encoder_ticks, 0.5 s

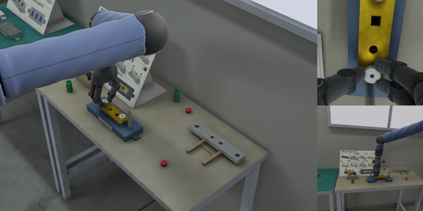R joints 91 37 -114 92 -63 0 -11, 810 -226 74, 3 6 -100, -92 40 0, 13, tips 0 -18 177, 15 15 177, -15 18 178. Torso joints 806. Base. Camera -422 -1036 1221, 71 33 -63, 42 -91 0
3082,2468,754,3099,1333,2048,1922,13,0,-18,177,15,15,177,-15,18,178,806,0,0,2048

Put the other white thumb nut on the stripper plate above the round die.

3082,2468,754,3097,1334,2049,1921,34,0,-30,177,15,26,177,-15,29,178,806,0,0,2048
